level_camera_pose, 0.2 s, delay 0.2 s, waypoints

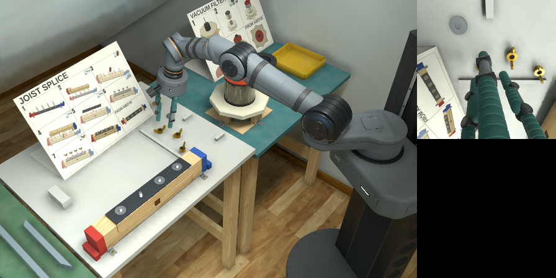R -155 1046 1211, -17 99 1, 98 17 -4, 44. Base. Camera 1107, -1 69 73, 100 1 0
R461762553483599501598517496044 B500500500

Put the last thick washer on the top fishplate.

R461766573477597501597523496044
